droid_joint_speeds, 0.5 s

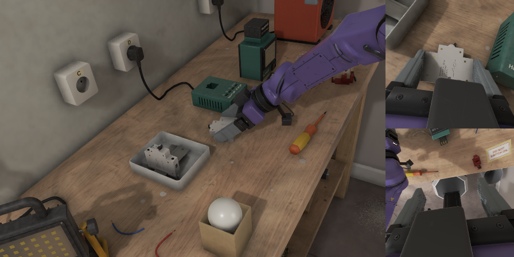R joints 142 -5 23 56 24 -106 55, 580 -88 296, 0 0 -100, 0 -100 0, 94. L joints 113 -2 24 72 -96 -44 124, 725 145 21, 73 23 -64, 31 -95 0, 83. Torso joints 743. Camera 326 760 574, 51 -62 -60, -82 -55 -13

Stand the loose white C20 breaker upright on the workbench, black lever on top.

[0.00, 0.00, 0.00, -0.01, 0.00, -0.01, 0.01, 0.00, 0.01, -0.15, 0.04, -0.09, 0.57, -0.56, 0.27, 0.26, -0.002]
